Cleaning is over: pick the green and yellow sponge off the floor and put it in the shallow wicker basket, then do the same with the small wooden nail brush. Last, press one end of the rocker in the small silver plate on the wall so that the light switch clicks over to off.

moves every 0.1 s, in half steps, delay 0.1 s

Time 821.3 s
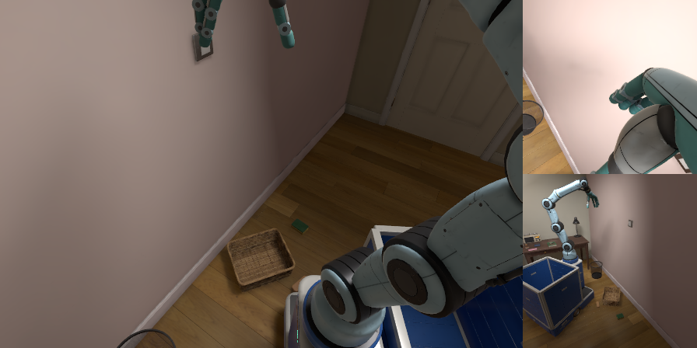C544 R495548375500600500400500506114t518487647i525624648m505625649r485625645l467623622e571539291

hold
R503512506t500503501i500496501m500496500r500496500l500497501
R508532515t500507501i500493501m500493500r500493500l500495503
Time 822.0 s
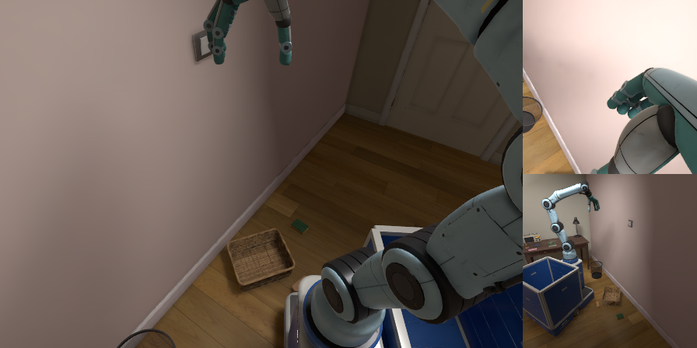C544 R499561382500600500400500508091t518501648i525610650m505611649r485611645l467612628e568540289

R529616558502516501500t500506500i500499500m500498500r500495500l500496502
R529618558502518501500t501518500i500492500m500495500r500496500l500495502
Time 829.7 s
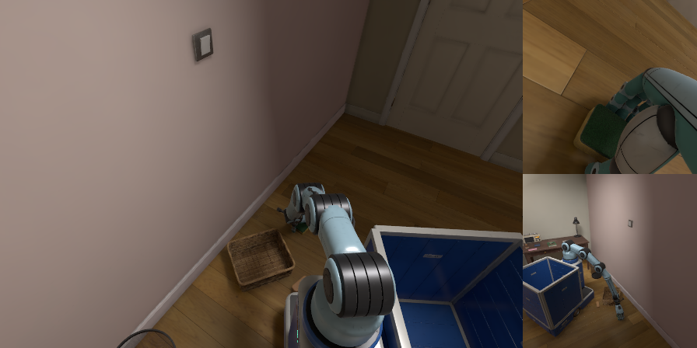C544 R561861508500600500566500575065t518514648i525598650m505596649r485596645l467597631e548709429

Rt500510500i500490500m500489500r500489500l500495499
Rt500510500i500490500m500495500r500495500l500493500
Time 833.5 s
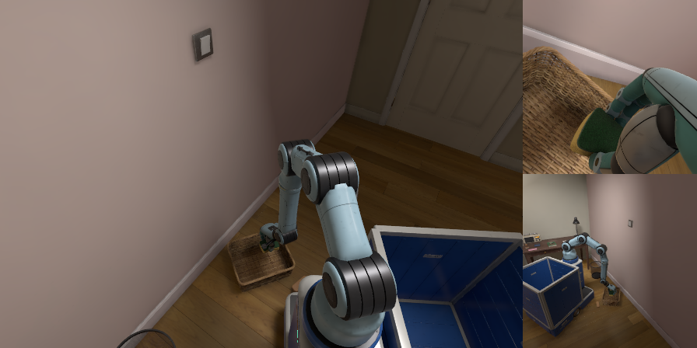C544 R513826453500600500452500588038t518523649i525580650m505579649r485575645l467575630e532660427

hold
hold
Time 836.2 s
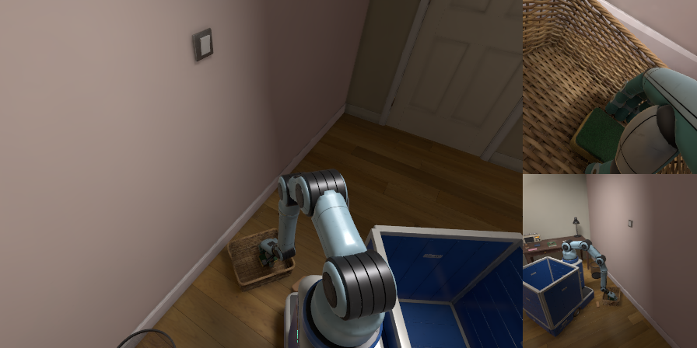C544 R513855453500600500451500587072t518511648i525601649m504601649r485602645l467604630e534687425

R536386474495498506500
R553388462494498508500
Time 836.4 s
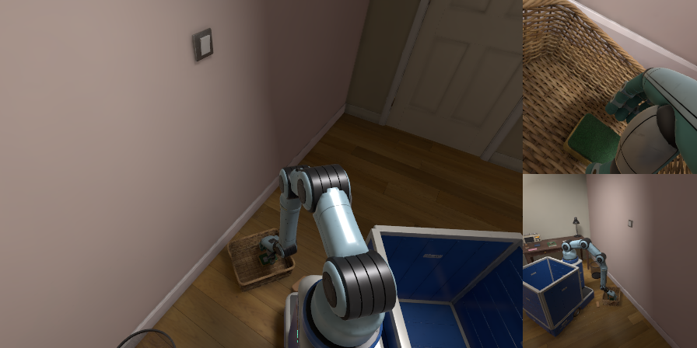C544 R515845452499600500451499587072t518511648i525601649m504601649r485601645l467604630e536677426

R573402450490498511500
R589420440488496514500
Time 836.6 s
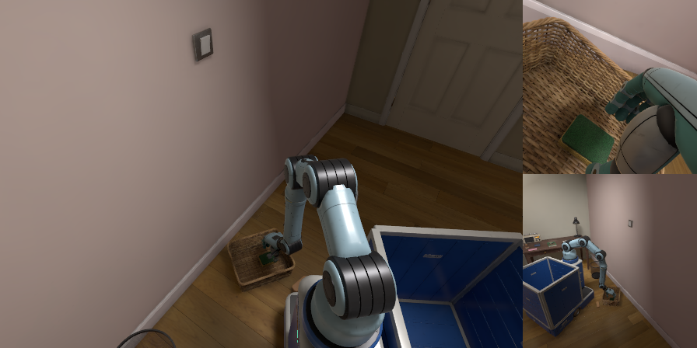C544 R520835449496600498450499587072t518511648i525601649m504601649r485601645l467604630e543668428

R602442433485496519500e648450514
R612458432485496524500
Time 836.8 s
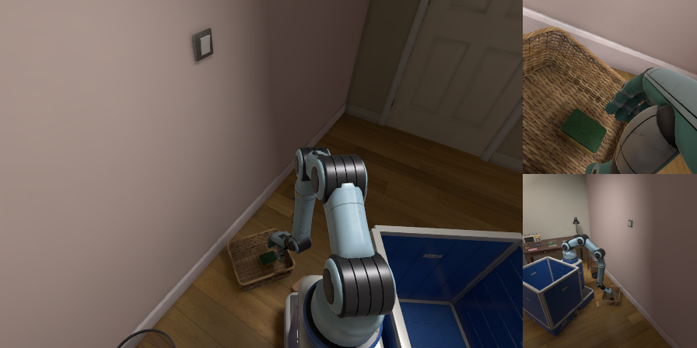C544 R528828443492600495449500586072t518511648i525601649m504601649r485601645l467604630e555662429

R617478430484496526500
R618492428484494526500
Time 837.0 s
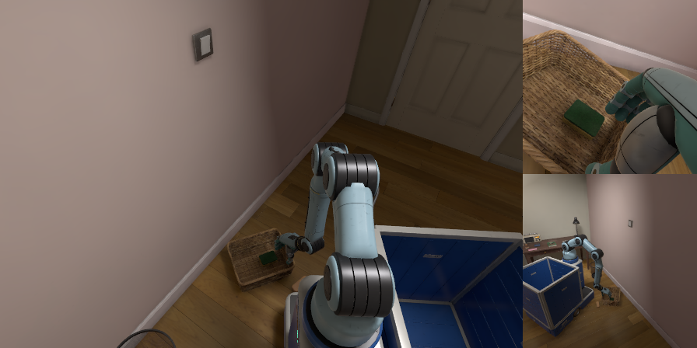C544 R537825437485598491449500586072t518511648i525601649m504601649r485601645l467604630e571661428

R615508429486494522500
R608516434486496518500
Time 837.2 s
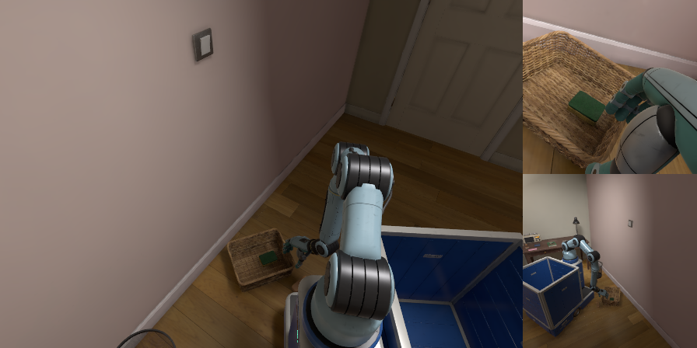C544 R547824431477597487447499585072t518511648i525601649m504601649r485601645l467604630e587663426

R588518447
R566516460495498506500
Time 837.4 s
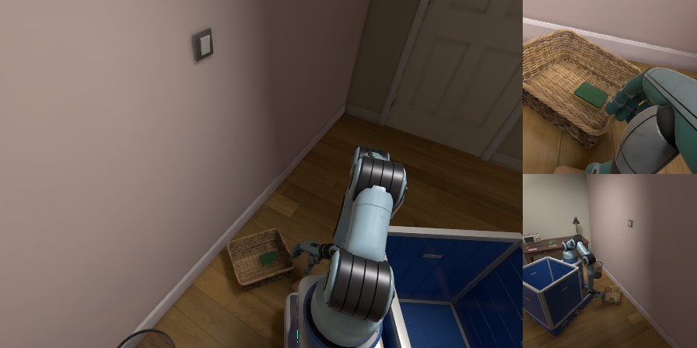C544 R556826425473595483446499584072t518511648i525601649m504601649r485601645l467604630e599666422

R537510476
R516506490
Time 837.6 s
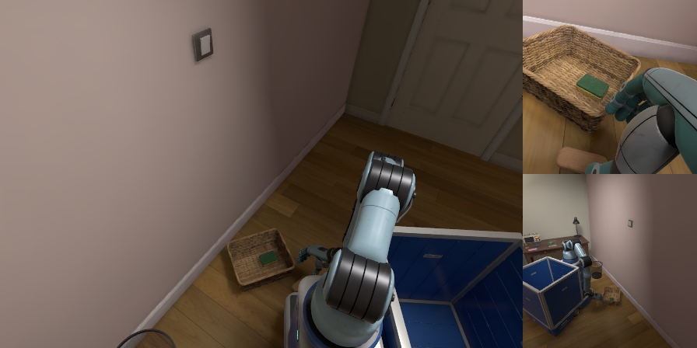C544 R561827421471594482446499584072t518511648i525601649m504601649r485601645l467604630e605667420

hold
hold
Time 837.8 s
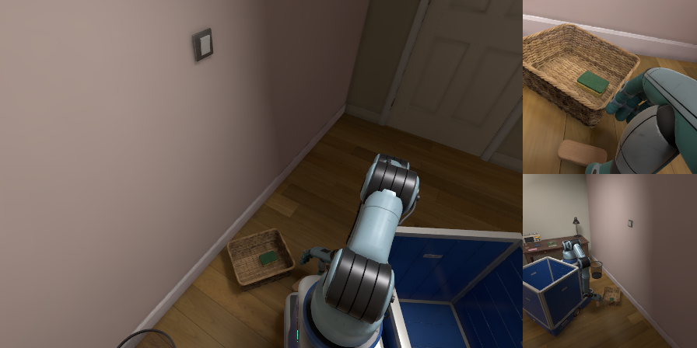C544 R562827421471594482446499584072t518511648i525601649m504601649r485601645l467604630e605668419

hold
R498516499t500504501i500497501m500498500r500498500l500499500
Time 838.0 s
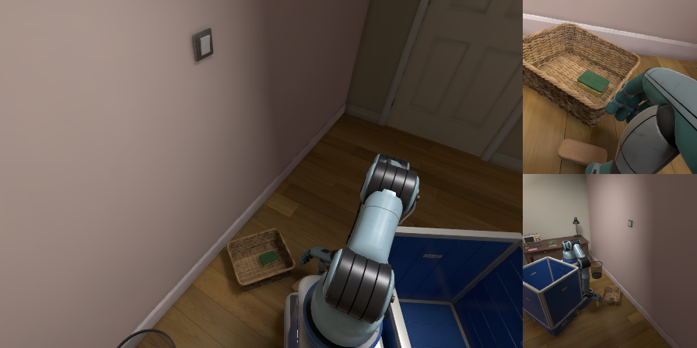C544 R563828421471594482445500584072t518511648i525601649m504601649r485601645l467604630e605668419

R495534497t500507501i500494501m500495500r500495500l500495500
R491560495t500506500
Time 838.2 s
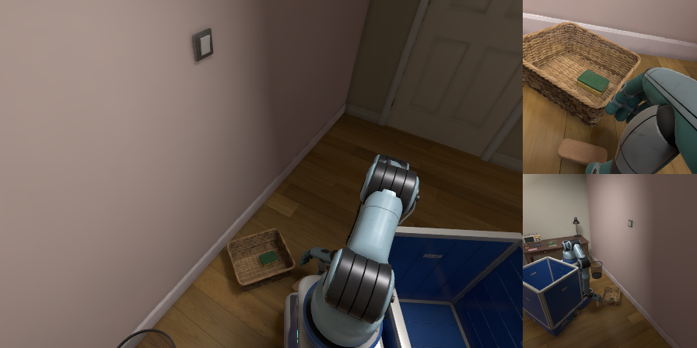C544 R562830420471594481445500584067t518514648i525598649m504599649r485599645l467602630e605670419

R490574497i500496500m500495500r500495500l500496500
R488578496t500499500i500499500m500499500r500496500l500496500
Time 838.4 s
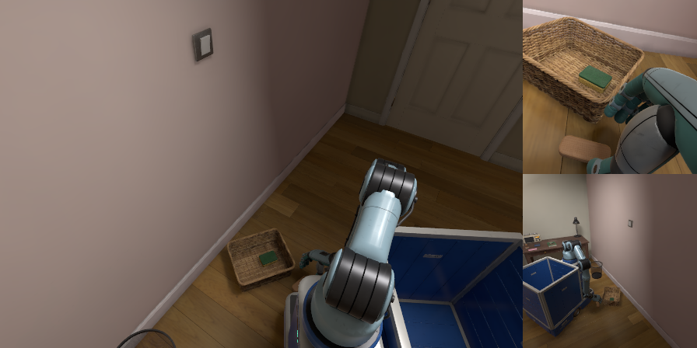C544 R561836420471594481445500584060t518517648i525595650m504596649r485596645l467598630e604676419

R489576499501502498500t500504500i500497500m500498500
R488570501t500501500i500498500m500498500l500500499
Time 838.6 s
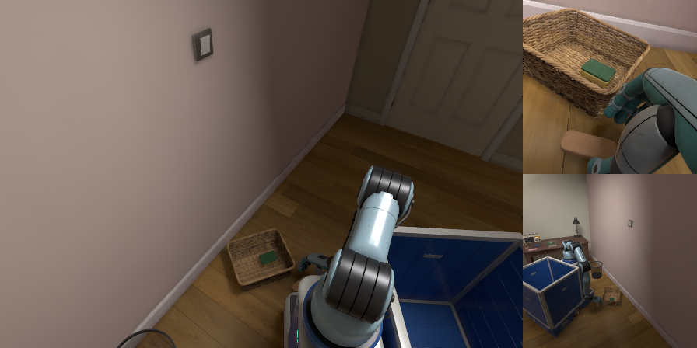C544 R560843420471594481445500584060t518517648i525594650m504595649r485594645l467596630e603683419

R487568503t500502500m500499500l500499500
R488560505m500498500
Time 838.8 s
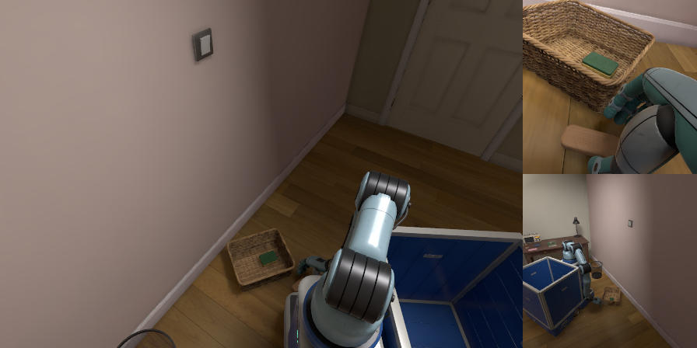C544 R559849420471594481446500584057t518519648i525593650m505594649r485594645l467596630e601689418

R491554504m500499500l500499500
R494546503
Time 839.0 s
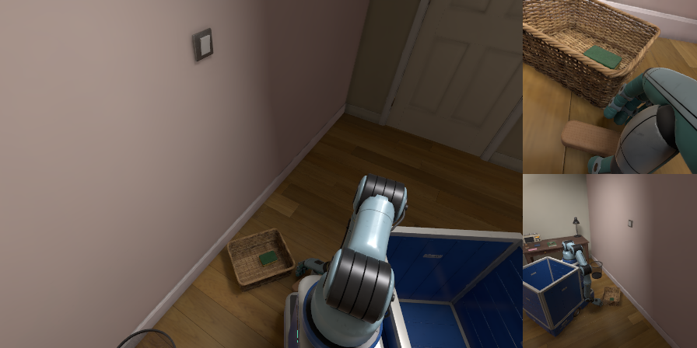C544 R558854421471594481446500584056t518519648i525593650m505593649r485594645l467595630e599694418

R497540501
R498526499
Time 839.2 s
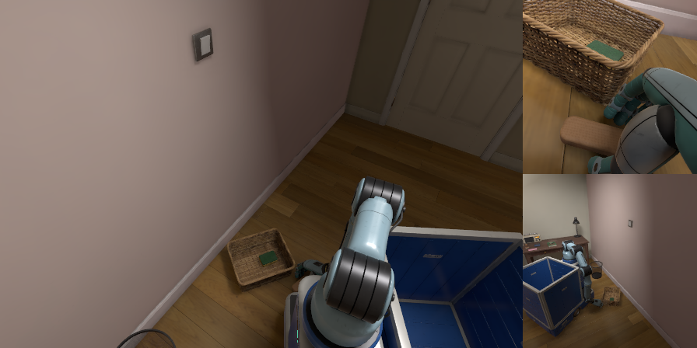C544 R558858421471594481446500584056t518519648i525593650m505593649r485594645l467595630e598698417

hold
hold
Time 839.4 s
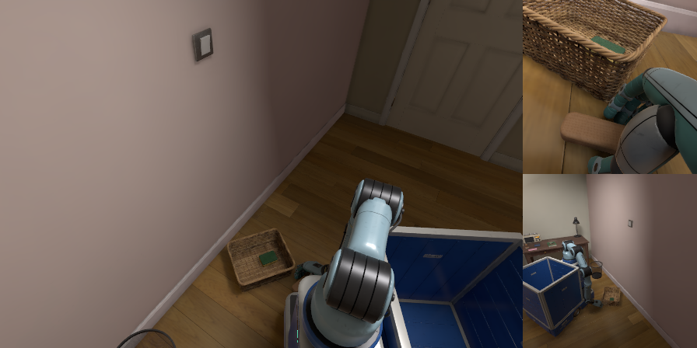C544 R558860421471594481446500584056t518519648i525593650m505593649r485594645l467595630e598699416

hold
Rt500502500i500497500m500498500r500498500l500497500
Rt500505500i500494500m500494500r500495500l500494500
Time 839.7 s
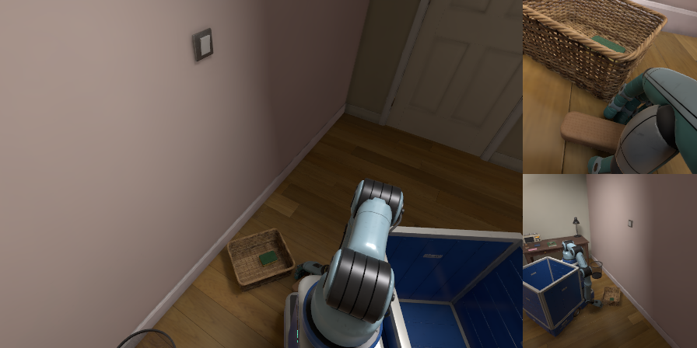C544 R558860421471594482446500584056t518519648i525592650m505592649r485593645l467595630e598699416

Rt500508500i500491500m500491500r500491500l500491500
Rt500510500i500489500m500490500r500489500l500490500
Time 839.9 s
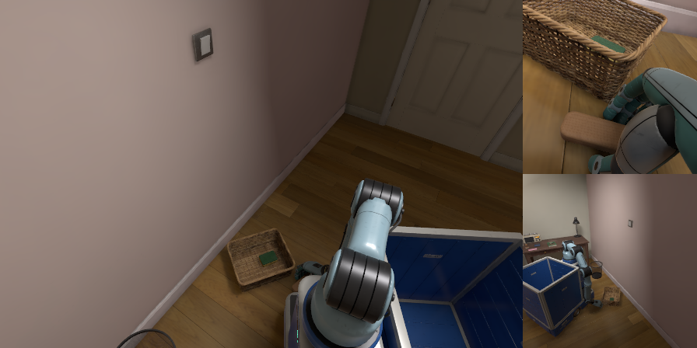C544 R558860421471594482446500584046t518523648i525587650m505587649r485589645l467589630e598699416

Rt500511500i500489500m500489500r500489500l500489500
Rt500511500i500493500m500494500r500495500l500495500
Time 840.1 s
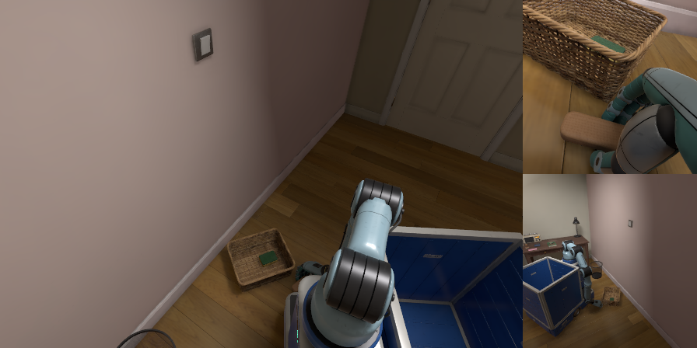C544 R558860421471594482446500584035t518528649i525581650m505582650r485581645l467583630e598699416

Rt500501499i500498499m500499499r500495500l500495500
Rt500507497i500496498m500499498r500495500l500497500
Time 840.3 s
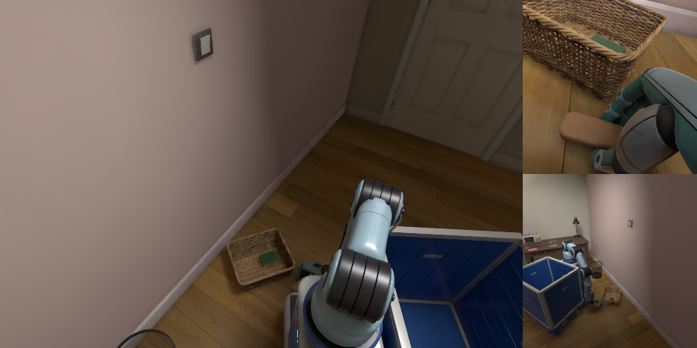C544 R558860421471594482446500584035t518528649i525580650m504581650r485579645l467580630e598699416

Rt501513496i500492498m500497498
Rt501518496i500491498m500496499r500497499
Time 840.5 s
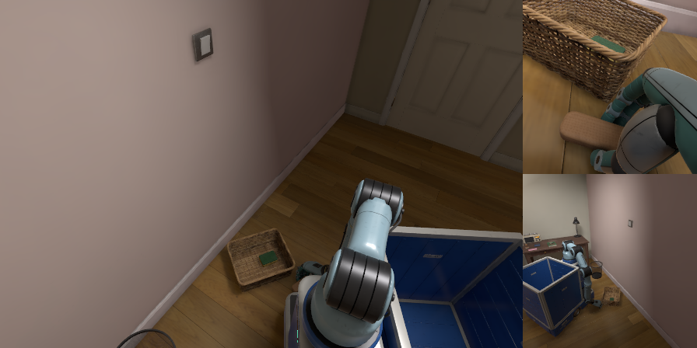C544 R558860421471594482446500584034t518528648i525580649m504581649r485577646l467578630e598699416

Rr500497499
Rm501496499
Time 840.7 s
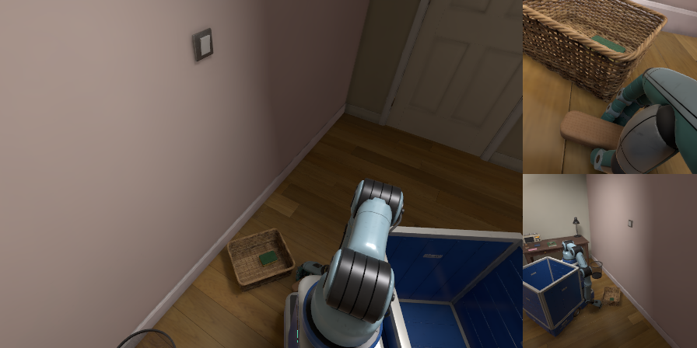C544 R558860421471594482446500584033t519529648i525579649m504581649r485577645l467577630e598699416

Ri500490498
hold
Rt500517496m500496499
